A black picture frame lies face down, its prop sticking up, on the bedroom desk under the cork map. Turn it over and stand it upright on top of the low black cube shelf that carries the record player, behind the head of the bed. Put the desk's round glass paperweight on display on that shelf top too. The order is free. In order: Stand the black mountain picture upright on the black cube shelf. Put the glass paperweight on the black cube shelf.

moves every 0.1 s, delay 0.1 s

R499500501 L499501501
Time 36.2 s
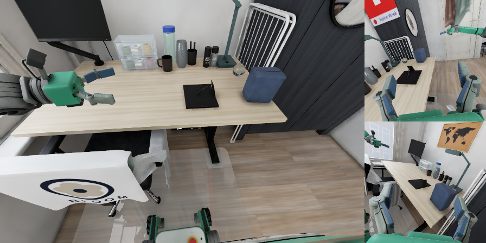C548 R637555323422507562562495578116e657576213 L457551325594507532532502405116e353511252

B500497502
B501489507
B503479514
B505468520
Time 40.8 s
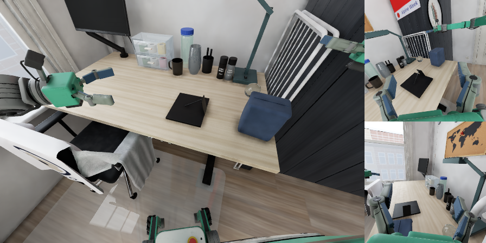C548 R605535359420492560558520579116e664545243 L456551324594507532532502405116e352512251

R461517538485507502500
R462525536483508499500
R463532532482509497500e481467540
R465539528482511494500e477465539
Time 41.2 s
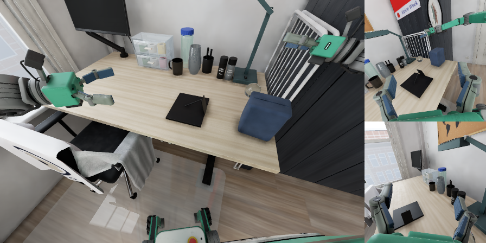C548 R589542376426505567564538567116e659530261 L456551324594507532532502405116e352512251

R468544524481512491500e473466538
R468541518481511490500
R460525512484510491500
R450508507487509492500e462468533
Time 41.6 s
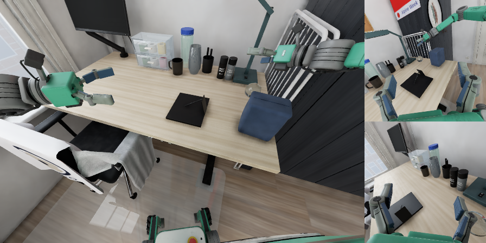C548 R576558386438529573576546547116e647515278 L457551324594507532532502405116e352511251

R445503501488509493500e459470530
R446506494489509492500e456472527
R449509489490509491500e454474524
R452511484490508491500e453476521
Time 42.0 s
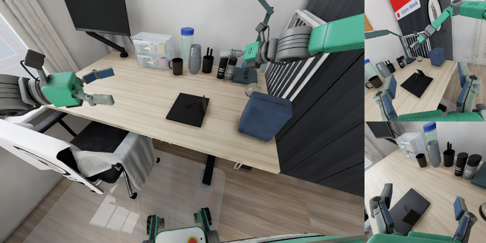C548 R552564388455552572587543524116e629502292 L457551324594507532532502405116e352511250

R456514480491508490500e453480518
R461516476492508489500
R466516474493507489500
R470516472494507489500
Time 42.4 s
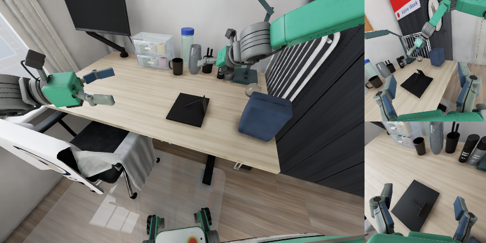C548 R535569381470566569594533509116e608493300 L457551324594507532532502405116e352512251

R475516471494507488500
R479515471495506488500
R482513471496505489500
R486512472497505490500
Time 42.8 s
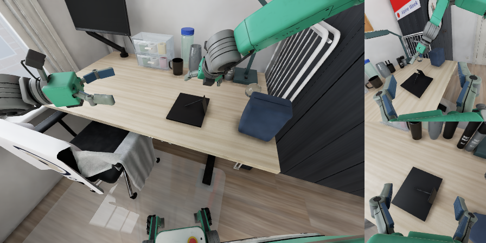C548 R522577368493577564599514495116e588487303 L457551324594507532532502405116e353511251

R490511475498505490500e471500502
R492510478498504491500
R493508480498503492500
R495506483499503493500
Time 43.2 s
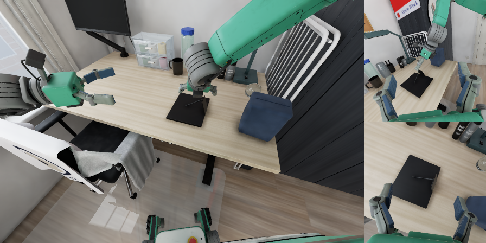C548 R517582357509579561599499488116e575486304 L457551324594507532532502405116e353511251

R496504486500502495500
R497503489500501496500
R498502493500501497500
hold
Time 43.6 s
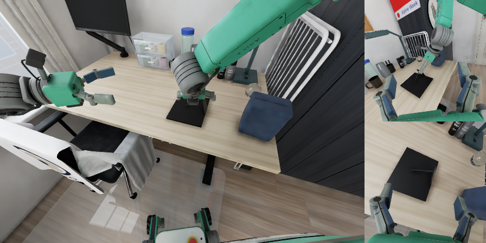C548 R516584351517578560598490485116e568486303 L457551324594507532532502405116e353511251

hold
R500501499500500500460
R502504501500500500460
R503508504500500500460
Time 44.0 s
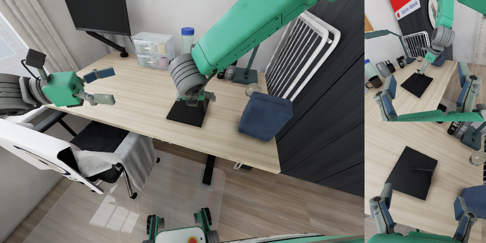C548 R516585350519578560598489484116e567486303 L457551324594507532532502405116e353511251

R506515510
R510520514500500500460
R511522515500500501461
R510521513
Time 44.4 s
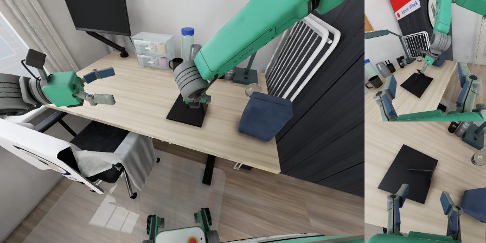C548 R519591354519578560598489484062e567490306 L457551324594507532532502405116e353511251

R508516510
R505510506
R502505502
hold
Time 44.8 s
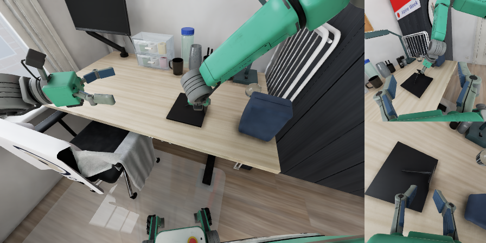C548 R522598359518578559598490484039e569495309 L457551324594507532532502405116e353511251

hold
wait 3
R499500498
hold
R499499499
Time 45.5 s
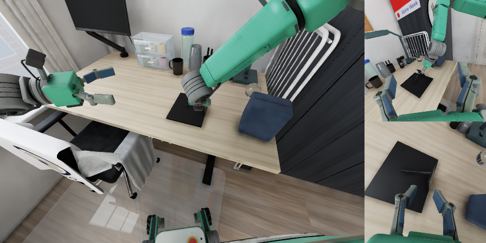C548 R522599359518578560598490484038e569496310 L457551324594507532532502405116e353511251

hold
hold
R501503501
R504508504
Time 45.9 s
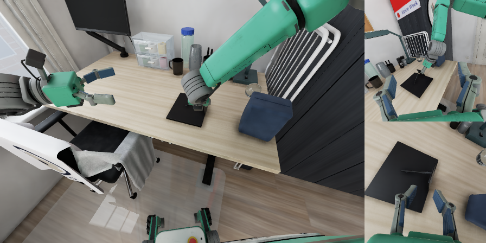C548 R522598359518578560598490484038e569495310 L457551324594507532532502405116e353511251

R507513509
R510517512
R511520514
R511521514
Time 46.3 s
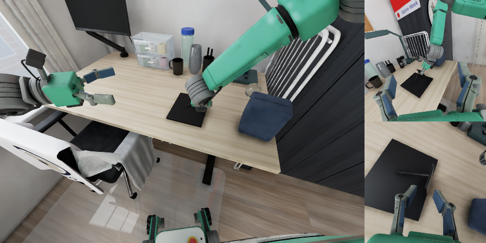C548 R526605364518578559598490484038e570500312 L457551324594507532532502405116e353511251

R509517512
R507513509
R505508505
R503505503
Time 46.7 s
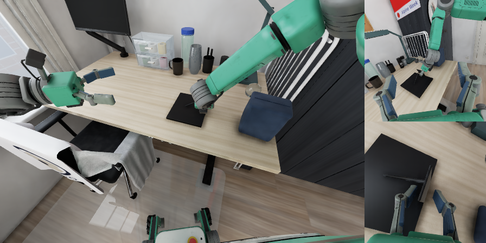C548 R530612369518578559598490484039e571506315 L457551324594507532532502405116e353511251

hold
hold
R499500499500500500462
hold
hold
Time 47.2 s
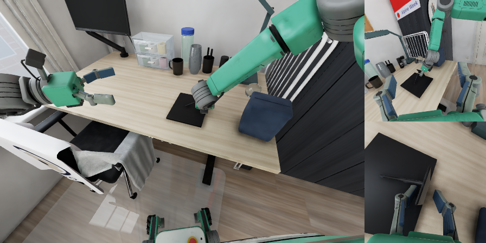C548 R531613370518578560598490484038e572507315 L457551324594507532532502405116e353511251

hold
hold
R499499499
hold
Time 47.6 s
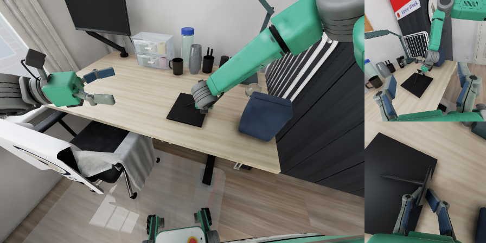C548 R531613370518578559598490484005e572507315 L457551324594507532532502405116e353511251

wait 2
R499494499 L499497501502502501460
R499488499500499500500 L498493503504504502460
R497479499500498502500 L497487506506507504460
R493470498500497505500 L497482509508510506500
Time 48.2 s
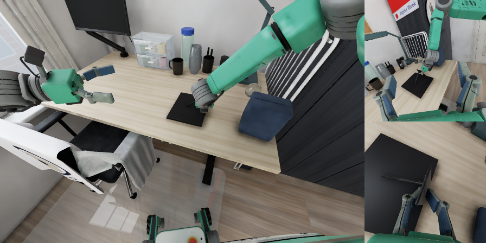C548 R531611370518579559598489484005e572505314 L457549325595508530529505405116e354509251

R487460497500494509500 L497478512510513508460
R482455495499490513500 L496475514512514509461
R477454494498486517500 L496474514513515509500
R473456494498484519500 L496475514513515509500
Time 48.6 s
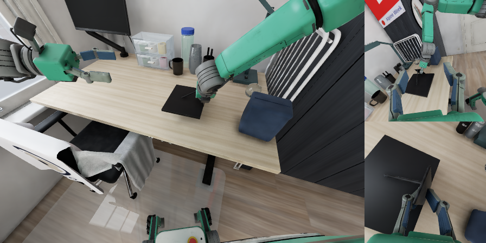C548 R525595369503581559600501495005e581496309 L456540330598516513510521403076e363497256

R472463494498483520500 L496478515513515509500
R472471493497483521500 L495481515513515508500
R473479494497483522500 L495488516513515508500
R474485494497483522500 L495493515513515508500
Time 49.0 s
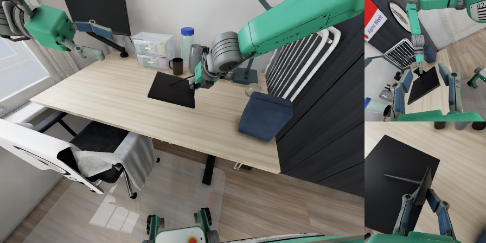C548 R515581367470580552595526516005e597493305 L454531336596527497486538408058e373490264

R474488494497483522500 L495498515513514509500
R474488494498483521500 L495501515513514509500
R475488494498483521500 L495502515513515508500
R477489494497483522500 L495502515512515508500
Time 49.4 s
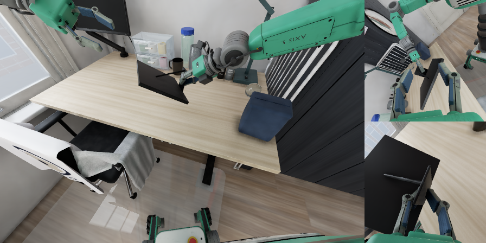C548 R502573363431565533572557540005e608507308 L452528345588544481458552426058e384490274

R480490495497485520500 L495502513511513508500
R483491495498487517500 L496502510510511507500
R486492495498491513500 L496501506507508505500
R491496496498495509500 L497501503504505503500
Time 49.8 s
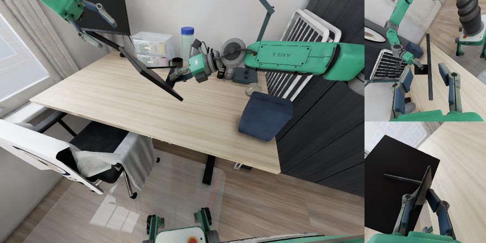C548 R493569361411543512543574551005e614539312 L450529351577558473438557446058e393493282

R495497497 L498500501503502501500
R497499498500499502500
R498499498 L499500498
R499500498499500501500
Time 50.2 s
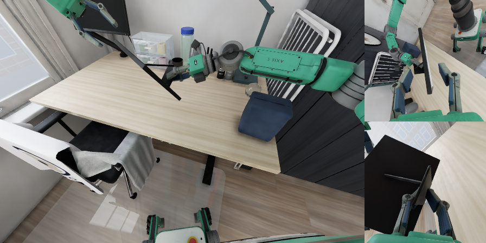C548 R491568361407536507534578552005e613546312 L449529352574561472434557451058e396493283

hold
hold
L499500497
R499499498
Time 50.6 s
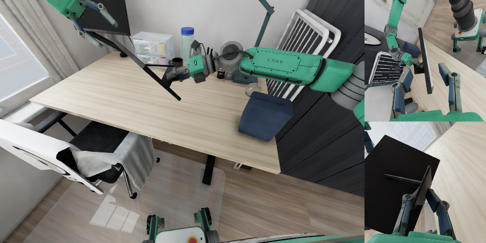C548 R491568361407536506534578552005e613547312 L449529352574561472434557451058e396493283

hold
L499500498
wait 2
L502503497500500500488
L507507495
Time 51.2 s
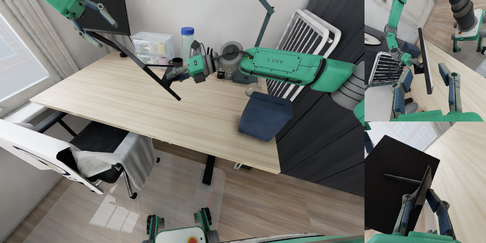C548 R491568361407536506534578552005e613546312 L449529352574561472434557451058e396493283

L513512492
L518515490
L521518489
L522519489
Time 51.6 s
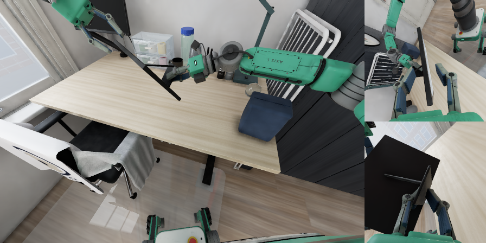C548 R491568361407536506534578552005e613546312 L455534350574561472434557451046e395492282

L520517490
L515513492
R499499498 L509509494
L505506496
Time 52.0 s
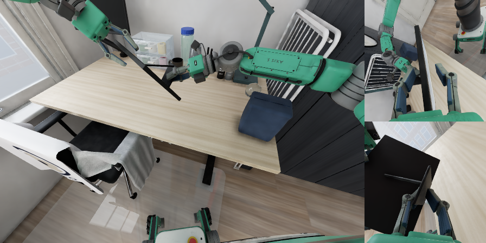C548 R491568361407536506534578552005e613546312 L463541346574561472434557451046e396491282

L502502498
hold
hold
L499500498500500500460
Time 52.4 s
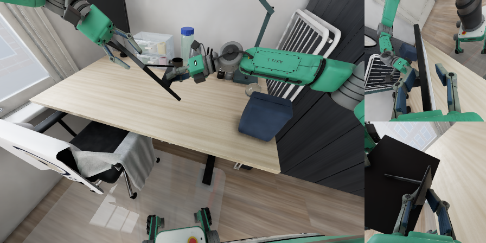C548 R491568361407536506534578552005e613546312 L466543345574561472434557451046e397491282

L499500498500500500460
L499500499500500500460
hold
L499500498501500500460
L499500498
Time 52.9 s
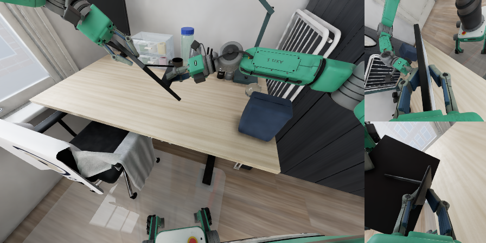C548 R491568360407537506535578552005e613546312 L466543345574561472434557451013e397491282

L498500498500500500500
hold
hold
hold
R500499499500500501514
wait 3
